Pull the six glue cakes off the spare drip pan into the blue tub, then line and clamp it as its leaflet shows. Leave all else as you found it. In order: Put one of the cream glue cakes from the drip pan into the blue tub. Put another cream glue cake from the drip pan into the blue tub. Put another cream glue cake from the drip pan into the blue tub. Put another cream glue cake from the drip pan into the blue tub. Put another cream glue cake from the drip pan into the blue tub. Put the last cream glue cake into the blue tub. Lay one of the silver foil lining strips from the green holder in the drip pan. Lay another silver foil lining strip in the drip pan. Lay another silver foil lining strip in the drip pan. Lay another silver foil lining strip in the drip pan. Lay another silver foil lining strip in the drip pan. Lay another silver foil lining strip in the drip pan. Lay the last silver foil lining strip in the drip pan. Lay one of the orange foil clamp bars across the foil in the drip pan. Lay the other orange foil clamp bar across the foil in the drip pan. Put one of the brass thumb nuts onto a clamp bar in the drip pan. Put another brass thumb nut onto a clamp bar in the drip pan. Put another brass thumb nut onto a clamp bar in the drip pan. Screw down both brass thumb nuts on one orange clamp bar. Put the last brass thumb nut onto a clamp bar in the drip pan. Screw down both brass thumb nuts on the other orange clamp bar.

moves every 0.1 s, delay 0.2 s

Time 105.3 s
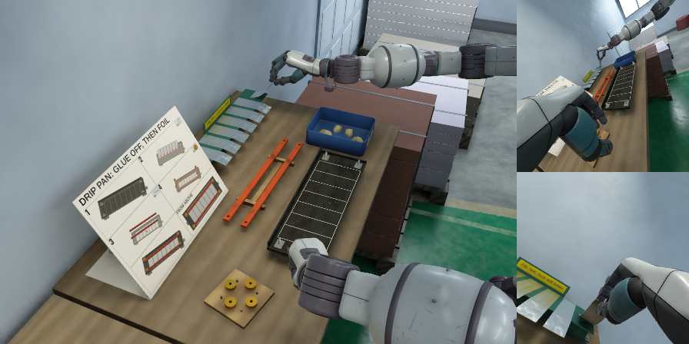C539 R517698629435570529436429529000t522548653i530565654m506565654e683682621 L524698405497598517520517403034t521469653i530415655m506415654e621623316

R516486463e506500502
R519494455e506506499
R520499451e504509497
R520501450e502510495
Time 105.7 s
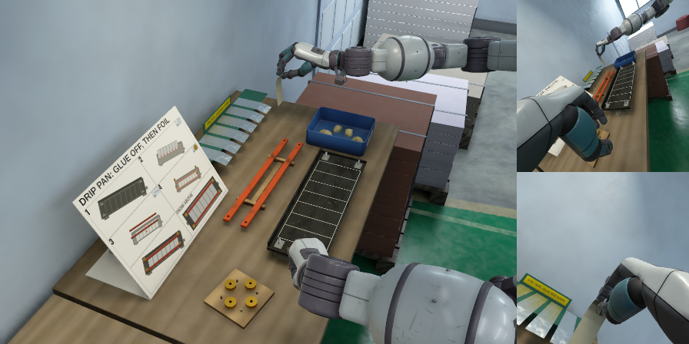C539 R523688616435571529435429529000t522548653i530565654m506565654e685678624 L524698405497598517520517403034t521469653i530415655m506415654e621623316

R519501449e499511494
R519501449e497512493
R520502449e495513492
R520500449e493513490
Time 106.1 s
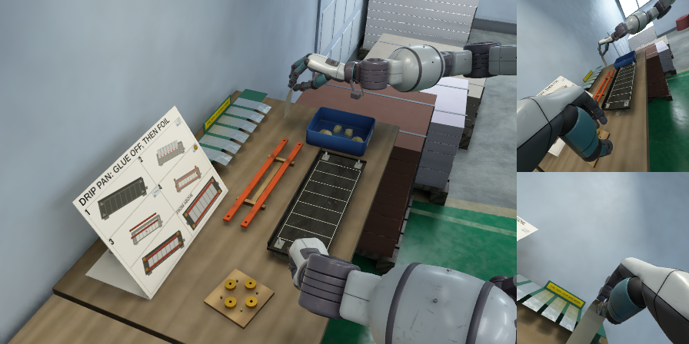C539 R531688594435570529436429529000t522548653i530565654m506565654e687682623 L524698405497598517520517403034t521469653i530415655m506415654e622623316

R520502449e490515489
R520501449e488516487
R520501449e486517485
R519500449e484516482
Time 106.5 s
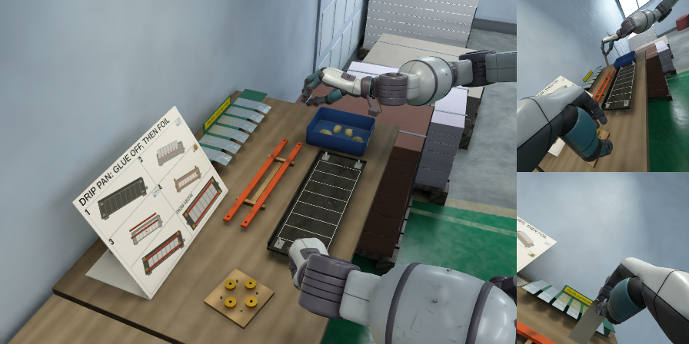C539 R540689572435570529436429529000t522548653i530565654m506565654e684688619 L524698405497599517520517403034t521469653i530415655m506415654e622623316

R519502451e483517481
R517501454e483517481
R515504461e486516482
R512505470e490513485
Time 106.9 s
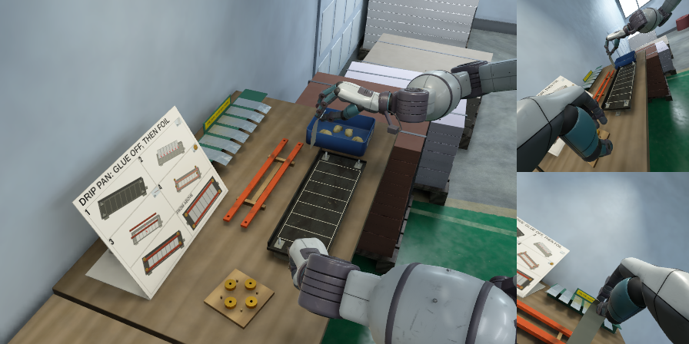C539 R549689550435571528436429529000t522548653i530565654m506565654e678695612 L524698405497599517520517403034t521469653i530415655m506415654e622623316

R509508481
R506509490
R503509496
R502510498
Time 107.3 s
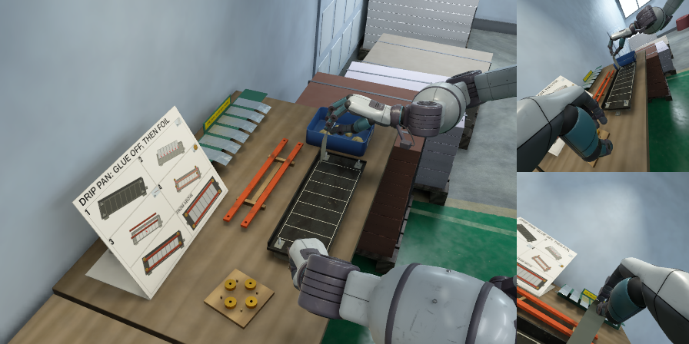C539 R553691539435571529436429529000t522548653i530565654m506565654e674701606 L524698405497598517520517403034t521469653i530415655m506415654e622623316

R501507499
hold
hold
hold
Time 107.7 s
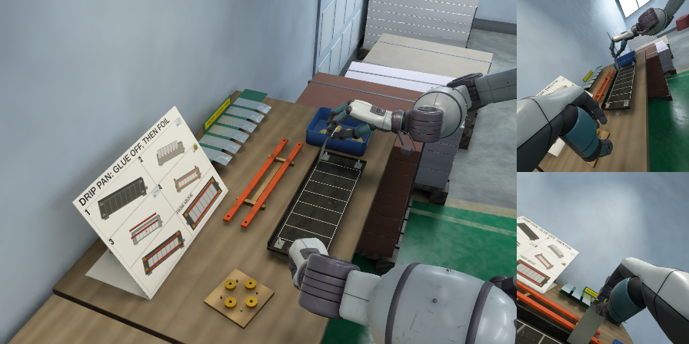C539 R554695538435571529435429529000t522548653i530565654m506565654e675703604 L524698405497598517520517403034t521469653i530415655m506415654e622623316

hold
R496506503500499500500
R494513505
R500517502499499498500e506501503
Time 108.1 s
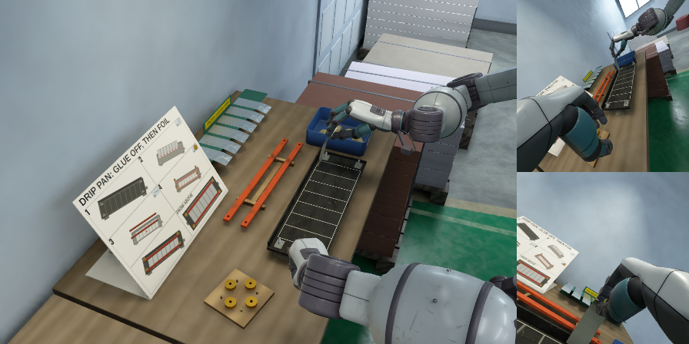C539 R554695538435571529435429529000t522548653i530565654m506565654e675703604 L524698405497598517520517403034t521469653i530415655m506415654e622623316

R509518497498499496500e506501502
R515516494497500493500
R518516493496500490500
R518515492495500487500
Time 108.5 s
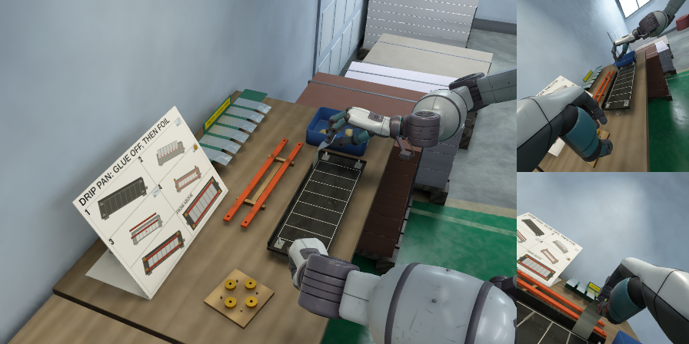C539 R555702538438574526432433529000t522548653i530565654m506565654e677704605 L524698405497598517520517403034t521469653i530415655m506415654e622623316

R516515493494500486500
R512515494493500484500e493498499
R510514496493500483500e490496499
R507512497493500483500e489497497
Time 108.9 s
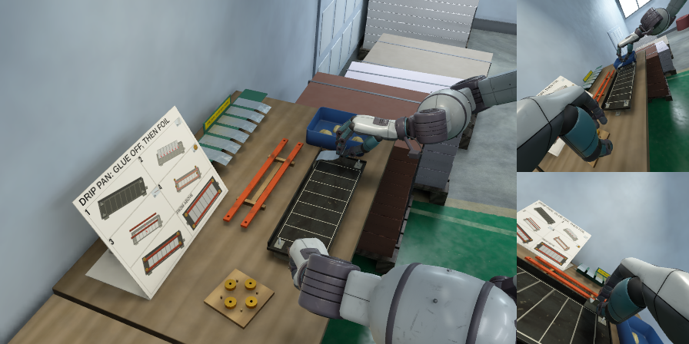C539 R563710535453586519421449534000t522548653i530565654m506565654e679705604 L524698405497598517520517403034t521469653i530415655m506415654e622623316

R505513497493500482500e489498496
R503513498493500482500e488497495
R502512499493500483500t502511497e488497495
R500511500493500483500e487498495
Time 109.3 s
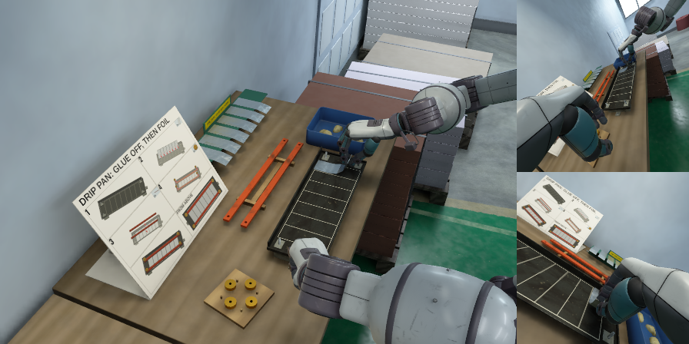C539 R567716533477597510411475538000t521548653i530565654m506565654e675704603 L524698405497598517520517403034t521469653i530415655m506415654e621623316

R499509500493500484500e487498495
R499505500495500490500
R500501500
hold
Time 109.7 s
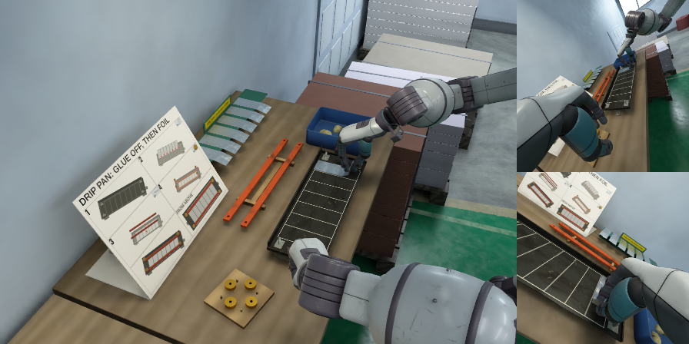C539 R568721533500600499408500539000t522549653i530565654m506565654e670703601 L524698405497599517520517403034t521469653i530415655m506415654e622623316

hold
hold
hold
R500506500499500496500
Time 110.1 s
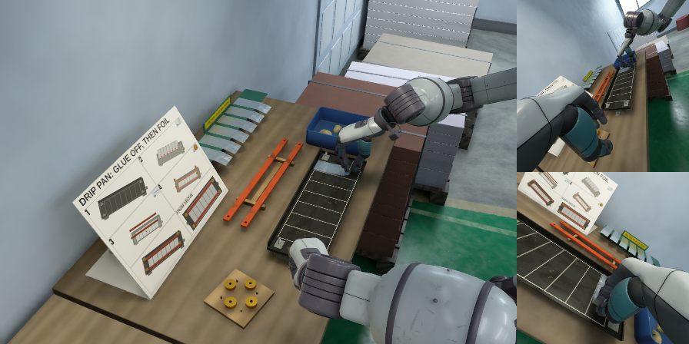C539 R568721533501600498408502539000t522549653i530565654m506565654e669703601 L524698405497598517520517403034t521469653i530415655m506415654e622623316

R500511500498500493500
R500510500498500495500
R500506500t501508497i500495498m500497499
R502504499t501503499i500499500m500499500
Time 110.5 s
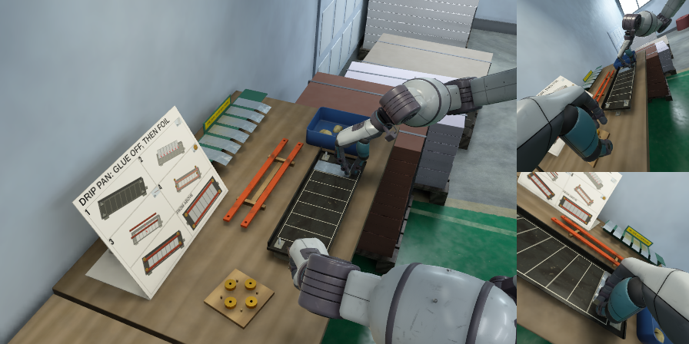C539 R569724533507600496408508539000t522549653i530565654m506565654e668704600 L524698405497598517520517403034t521469653i530415655m506415654e622623316

Rt500501500i500501500m500501500
R503503498t500499500i500501500
R504503498i500502500m500501500
R505503498m500502500
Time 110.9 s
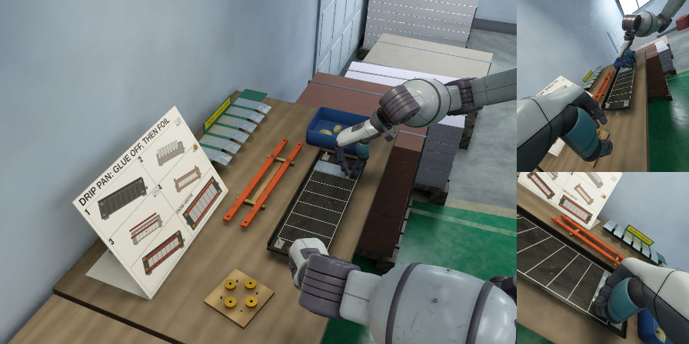C539 R569724533507600496408508539000t522547653i530566654m506566655e669704600 L524698405497598517520517403034t521469653i530415655m506415654e621623316

R505502498t500498500i500503500m500504500
R505502497t500493500i500508500m500510500
R505502497t500488500i500512500m500511500
R504502498t500483499i500516500m500510500
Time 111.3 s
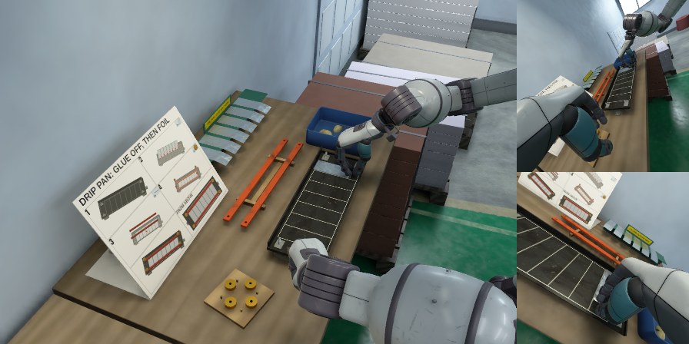C539 R570724532506600496408508540003t522546653i530570654m506569655e669704600 L524698405497598517520517403034t521469653i530415655m506415654e621623316

Rt499482499i500517500m500511501
Rt499493500i500515501
Rt500502501m499507501
Rt500505501
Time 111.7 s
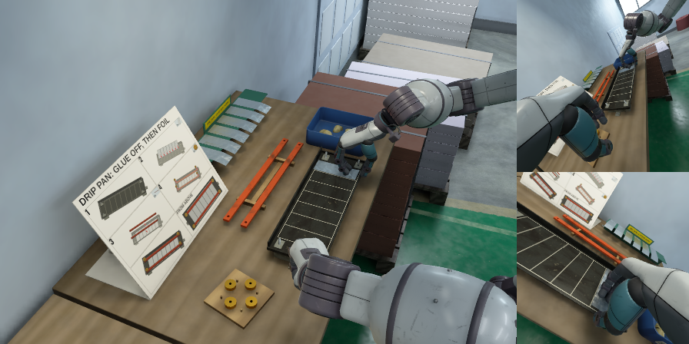C539 R571724531507600496408508539033t521529652i530584653m506581654e670705600 L525698405497598517520517403034t521469653i530415655m506415654e622623316

R500502500t501500500i500509501m499508500
R505502498500501498500t500498500
R509502496500501497500m500507501
R512502496500501497500i500504501m500502500
